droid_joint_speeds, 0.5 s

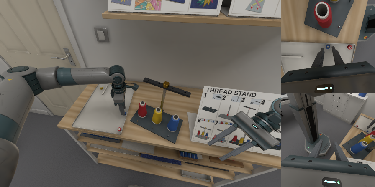R joints 95 80 -114 125 -48 65 -90, 331 -270 146, -35 69 -64, 89 45 0, 49. L joints 80 37 -92 110 79 -85 -10, 555 159 51, 0 0 -100, -99 -12 0, 34. Torso joints 740. Base. Head 6 45. Camera 136 7 627, 70 7 -71, 10 -99 0

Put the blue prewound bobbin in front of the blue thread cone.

[0.00, 0.00, 0.00, 0.00, 0.00, 0.00, 0.00, 0.62, -0.08, -0.01, -0.03, -0.05, -0.08, 0.06, -0.02, 0.73, 0.000, 0.000, 0.000, 0.000, 0.00, 0.00]
